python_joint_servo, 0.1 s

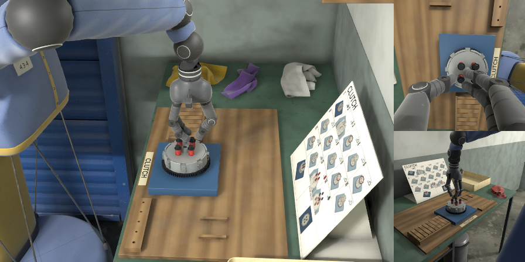R joints 124 28 -117 116 -69 22 -14, 677 -91 944, 1 0 -100, -99 -15 -1, 12, tips 0 -18 177, 15 17 178, -15 16 178. Torso joints 553. Base. Camera 1049 -1318 1805, -23 80 -56, 96 26 -3
arm.servo_j([2.157, 0.494, -2.035, 2.019, -1.199, 0.377, -0.242])
arm.gripper.move(0.012)
arm.move_thumb(0.000, -0.018, 0.177)
arm.move_index(0.015, 0.017, 0.178)
arm.move_middle(-0.015, 0.016, 0.178)
torso.move(0.553)
base.move(0.000, 0.000, 0.000)

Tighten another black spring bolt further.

arm.servo_j([2.180, 0.473, -2.066, 2.023, -1.158, 0.390, -0.659])
arm.move_middle(-0.015, 0.016, 0.179)
